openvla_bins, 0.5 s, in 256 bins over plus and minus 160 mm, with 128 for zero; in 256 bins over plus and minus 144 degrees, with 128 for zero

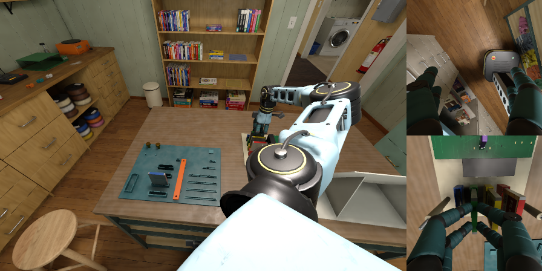R 287 -19 806, -1 73 68, -11 68 -73, 2, tips 19 -9 129, 19 10 130, -19 10 131, -19 -9 131. L -409 471 133, 0 72 70, 58 -57 59, 112, tips 19 66 131, 19 -66 131, -19 -66 131, -19 66 131. Base. Head -55 44. Camera 661, 0 -72 -70

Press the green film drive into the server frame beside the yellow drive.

128 127 127 128 128 128 17 128 106 141 128 160 151 128 161 152 128 94 152 128 128 128 128 128 128 255 128 128 128 128 128 128 128 128 128 128 128 128 128 128 128 128 128
